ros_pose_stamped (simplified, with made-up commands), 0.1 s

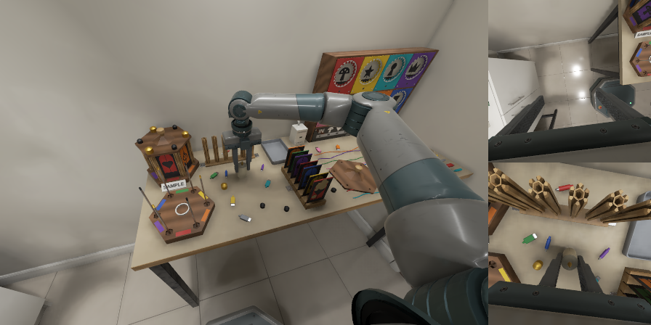R 619 -153 47, 0 0 -100, 0 -100 0, 36. L 458 536 295, 0 0 -100, 0 -100 0, 128. Base. Head -16 42. Camera 135 -21 527, 71 -21 -67, -27 -96 0
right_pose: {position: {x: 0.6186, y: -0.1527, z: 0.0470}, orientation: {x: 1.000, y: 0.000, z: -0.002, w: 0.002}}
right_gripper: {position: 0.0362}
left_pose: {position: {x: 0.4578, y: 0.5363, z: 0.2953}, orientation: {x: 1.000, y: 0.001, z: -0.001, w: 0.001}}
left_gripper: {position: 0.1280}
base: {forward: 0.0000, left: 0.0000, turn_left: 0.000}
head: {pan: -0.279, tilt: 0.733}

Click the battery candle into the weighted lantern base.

right_pose: {position: {x: 0.6176, y: -0.1514, z: 0.0612}, orientation: {x: 1.000, y: 0.000, z: -0.001, w: 0.001}}
right_gripper: {position: 0.0265}
left_pose: {position: {x: 0.4579, y: 0.5363, z: 0.2953}, orientation: {x: 1.000, y: 0.001, z: 0.000, w: 0.000}}
base: {forward: 0.0000, left: 0.0000, turn_left: 0.001}
